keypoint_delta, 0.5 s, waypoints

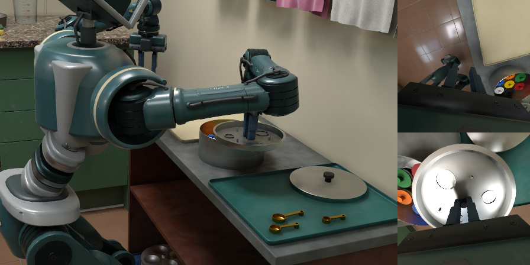R 173 555 1507, -1 100 -1, 40 0 -92, 15. L -135 471 1796, 1 100 1, 99 -1 -12, 27. Base. Camera 1441, 2 35 94, 100 -6 0

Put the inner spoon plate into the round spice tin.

R470505610507501487495501515 L500500500500500500500500500
